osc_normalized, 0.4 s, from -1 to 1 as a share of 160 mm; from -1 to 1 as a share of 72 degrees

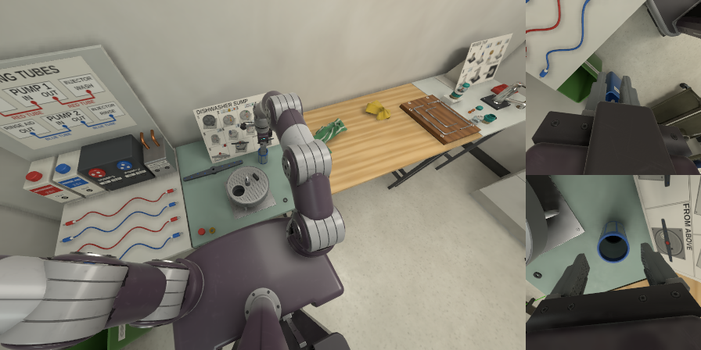R 560 -233 980, -1 0 -100, 97 -26 -1, 79. L 202 486 1087, 0 -1 -100, -79 -61 1, 23. Base. Camera 5 -23 1695, 47 -18 -86, -36 -93 0

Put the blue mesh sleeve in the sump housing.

[-0.003, -0.003, -0.100, 0.003, -0.008, 0.000, -0.67, 0.000, 0.000, 0.000, 0.000, 0.000, 0.000, 0.50, 0.000, 0.000, 0.000]
